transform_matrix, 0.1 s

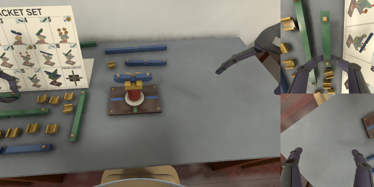R 353 -293 189, -1 0 -100, 49 87 -1, 126, tips 0 -74 146, 0 74 147. L 394 475 51, 0 0 -100, 100 5 0, 11, tips 0 14 145, 0 -13 147. Base. Head 0 54. Camera 109 1 466, 58 0 -82, 0 -100 0
right matrix: -0.872 0.490 -0.005 0.353 0.490 0.872 -0.004 -0.293 0.002 -0.006 -1.000 0.189; gripper: 0.126; thumb: 0.000 -0.074 0.146; index: 0.000 0.074 0.147
left matrix: -0.054 0.999 0.004 0.394 0.999 0.054 -0.001 0.475 -0.001 0.004 -1.000 0.051; gripper: 0.011; thumb: 0.000 0.014 0.145; index: 0.000 -0.013 0.147
base: 0.000 0.000 0.000
head: 0.002 0.951

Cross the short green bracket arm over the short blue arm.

right matrix: -0.872 0.490 -0.005 0.353 0.490 0.872 -0.003 -0.293 0.003 -0.005 -1.000 0.189
left matrix: -0.053 0.999 0.002 0.394 0.999 0.053 0.000 0.474 0.000 0.002 -1.000 0.063; gripper: 0.000; thumb: 0.000 -0.014 0.129; index: 0.000 0.029 0.118
